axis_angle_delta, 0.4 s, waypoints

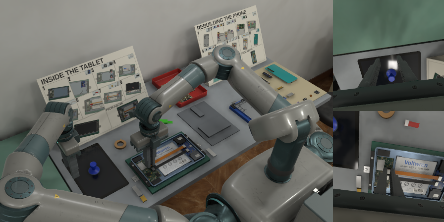R 473 116 34, 0 0 -100, 0 -100 0, 9. L 581 373 69, -1 0 -100, 100 0 -1, 50. Camera -208 574 1022, 59 -46 -66, -59 -81 3

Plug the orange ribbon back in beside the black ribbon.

right position: 0.1 0.0 -0.1; rotation: 0.28 -0.96 0.05 0.3; gripper: 0.4
left position: 0.0 0.0 0.0; rotation: 0.15 -0.87 -0.47 0.4
